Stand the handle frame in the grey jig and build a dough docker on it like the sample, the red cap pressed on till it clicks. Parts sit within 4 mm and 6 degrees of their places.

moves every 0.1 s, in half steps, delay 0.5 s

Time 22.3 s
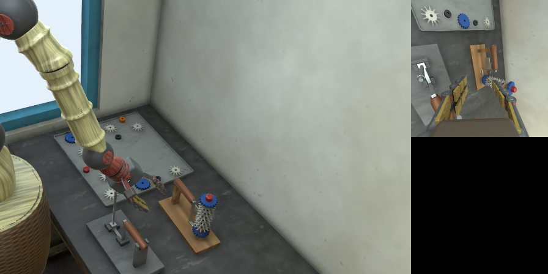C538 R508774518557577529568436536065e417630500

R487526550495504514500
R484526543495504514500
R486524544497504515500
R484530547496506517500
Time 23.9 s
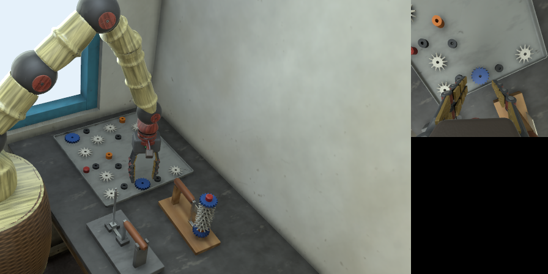C538 R497806576502600500597499525065e455643546

R501498498
R502498497
R502498497
R502498497
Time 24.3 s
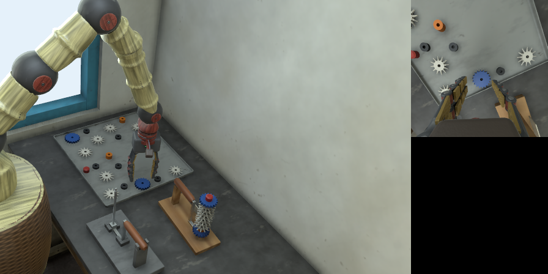C538 R496806576500600500597500525065e455644547

hold
hold
hold
hold
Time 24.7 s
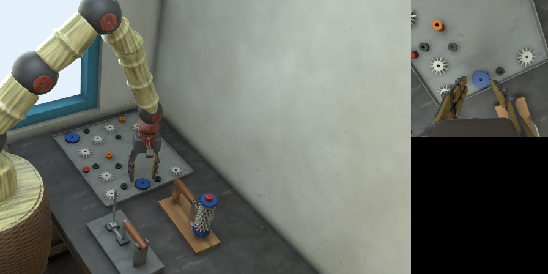C538 R497806577500600500597500525065e455644547

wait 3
R501510498500492500500
R503522502500486500500
R503532502500488500500
R502532501500494500500
R500528497
R500518497
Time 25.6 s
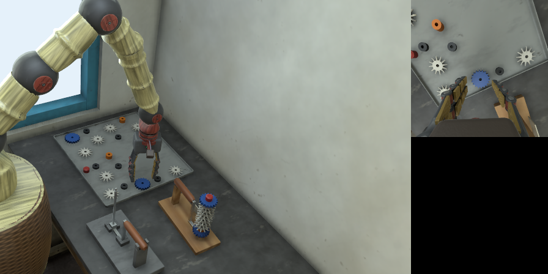C538 R497806577500600500597500525065e456644547

R500508497
hold
hold
R500498497500500500460
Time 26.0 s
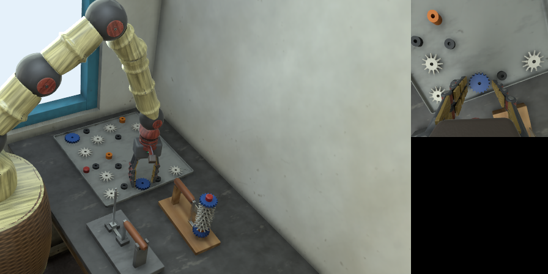C538 R498814577500600500595500532065e459649550

R500498497500500500460
R500498497500500500460
hold
hold
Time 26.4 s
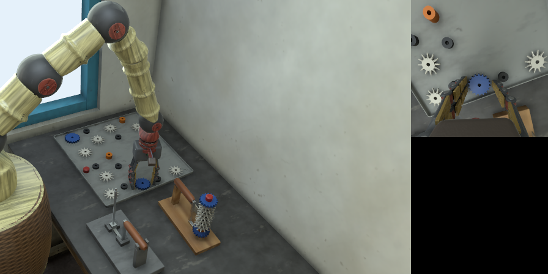C538 R498816577500600500595500532065e460651551

R497498498500500500460
R497498498500500500490
R498498499500500500490
R500498497502500501490
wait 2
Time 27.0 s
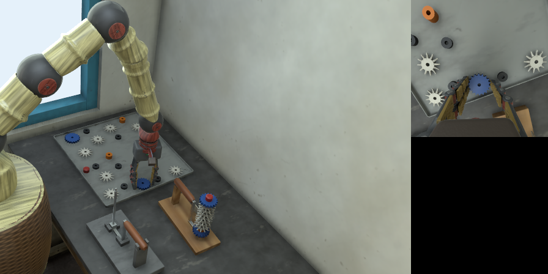C538 R498815577501600500595499532054e460651551

R500500497500500500500
hold
hold
hold
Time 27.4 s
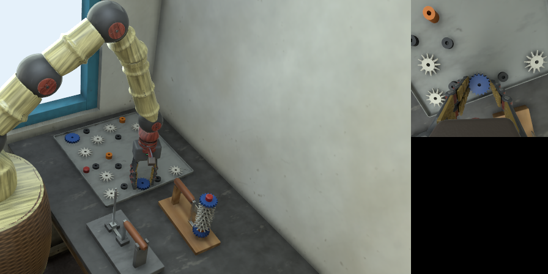C538 R498815577501600500595499532053e460651551

hold
R498472496
R497444490
R490426469500504500500
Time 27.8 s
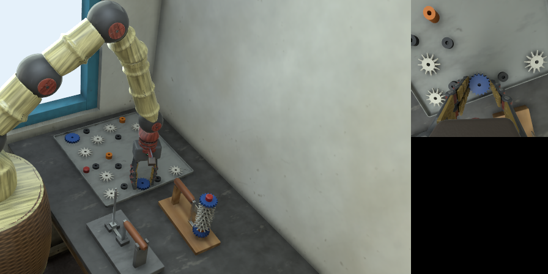C538 R498815577501600500595499532053e460651551

R482426443500508500500
R477424428500518500500
R477424422499528502500
R475426421499534502500
R475426421499534502500
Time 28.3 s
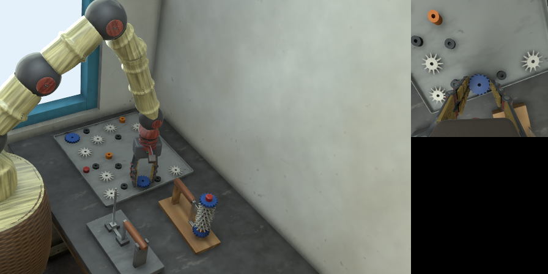C538 R498810577501600500595499532053e458647548

R475426421497534500500
R475426424497534500500
R477430428499534502500
R478434431499534502500
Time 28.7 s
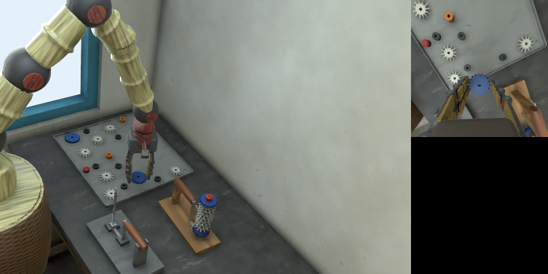C538 R493795563501600501598499520053e449634536

R477432428499522502500
R477430428497510500500
R479440436
R483454451
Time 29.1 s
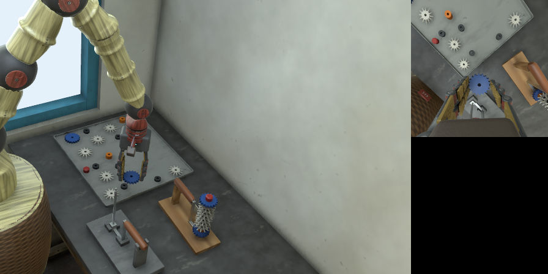C538 R488780547501600501600499496053e436623523

R491474474
hold
hold
hold
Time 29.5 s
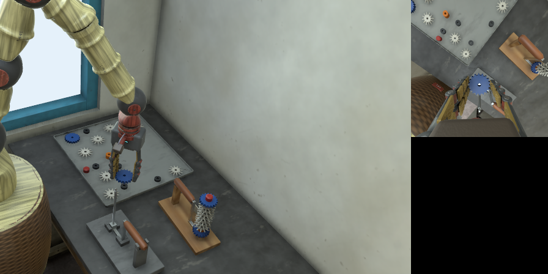C538 R484767533501600501598500480053e421615511

hold
hold
R497494498
R495494497
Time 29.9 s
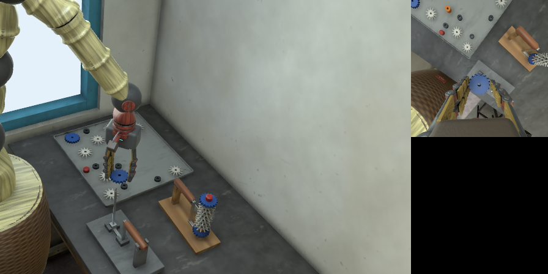C538 R481761526500600500598500480053e414613508

hold
hold
hold
hold
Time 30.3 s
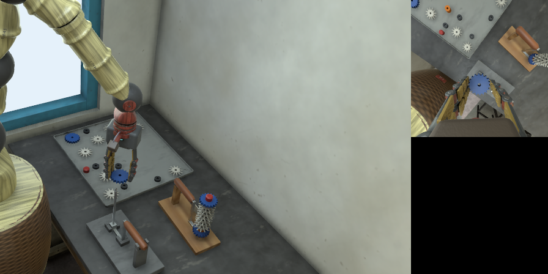C538 R481761526500600500598500480053e414613508

hold
hold
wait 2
R496498478
R494498459
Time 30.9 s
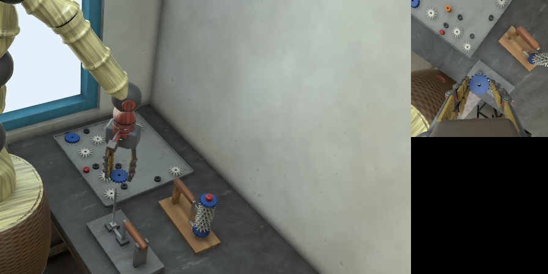C538 R481760526500600500598500480053e414613508

R493504454
R494510464500500500500
R497518480
R499520494
R498516499
R498510499
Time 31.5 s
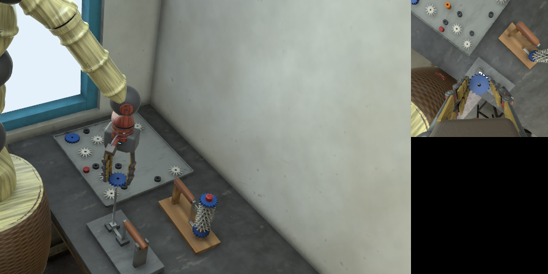C538 R480761521500600500598500480053e413612506

R497506498
R496504499
R497504500
R498504499
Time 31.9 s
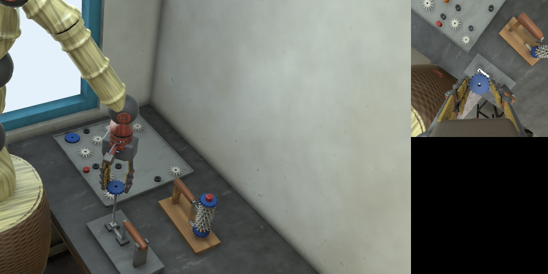C538 R480765518500600500598500480053e416613506

hold
R498498499
hold
hold
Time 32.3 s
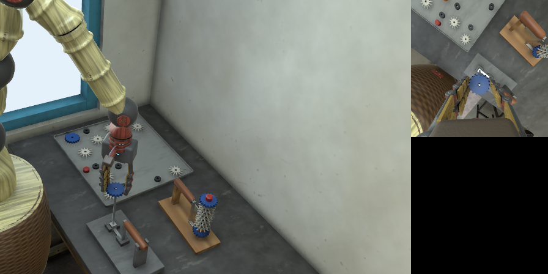C538 R480767517500600500598500480053e418614506

hold
hold
R499498502
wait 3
R498522499
R498546499
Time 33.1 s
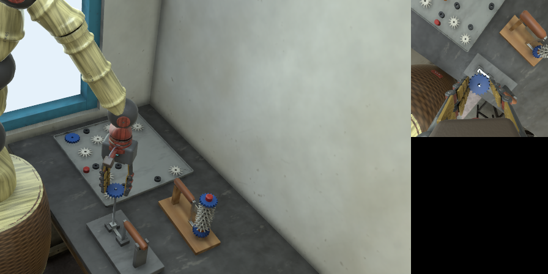C538 R480767517500600500598500480053e419614506

R498564499
R498568499
R498570499
R497568498
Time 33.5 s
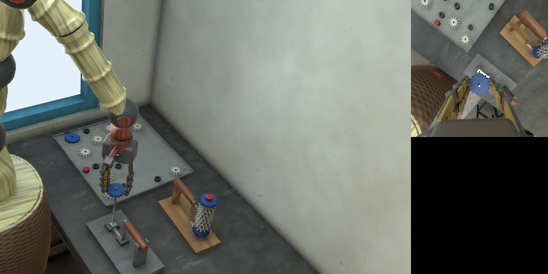C538 R480768518500600500598500480053e419614506

R496562499
R497554500
R497540500
R498524499500500500510
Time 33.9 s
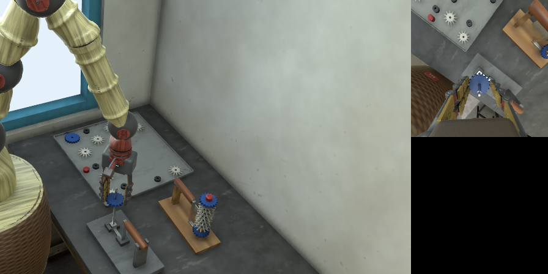C538 R480780518500600500598500480053e431619508

R498510499
hold
hold
R497496500
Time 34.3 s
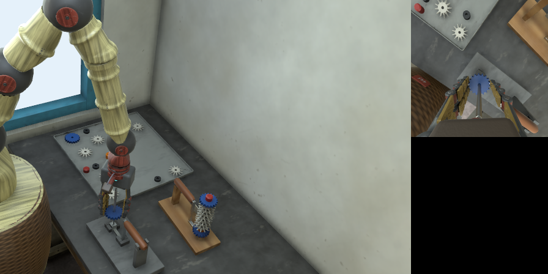C538 R480793518500600500598500480053e445626511

hold
hold
hold
R499476504
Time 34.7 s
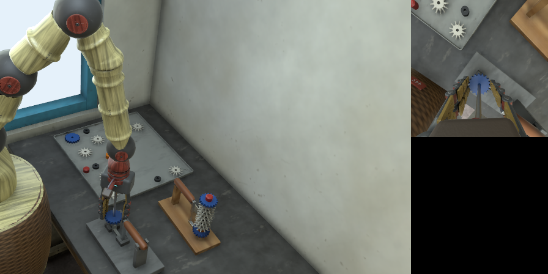C538 R480798518500600500598500480053e449629512

R501454513
R504452542
R505468572500500500471
R499488595500502500500
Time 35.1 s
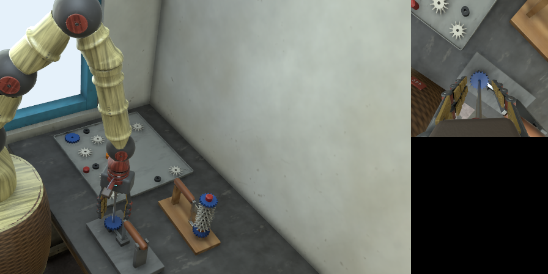C538 R480798518500600500598500480063e449629512

R486502603500504500500
R473512604500506500500
R467516602503506500500
R467518599503506500500
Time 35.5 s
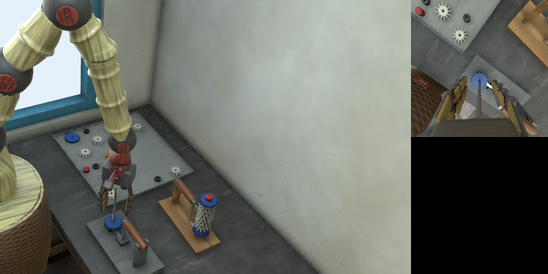C538 R481791521500600500598500480063e442625513

R467516599503506500500
R469516600502508501500
R469518600503508502500
R469520600503506502500
